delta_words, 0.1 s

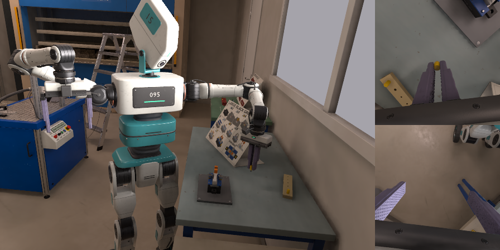R -413 352 906, 0 100 0, 90 0 43, 128. L 330 569 1077, 1 100 0, -74 1 67, 12. Base. Camera 678, 2 33 94, 100 -6 0

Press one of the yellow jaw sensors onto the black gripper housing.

R right 0 L left 67 down 1 away 12 ccw 14 tipleft 1 close 11
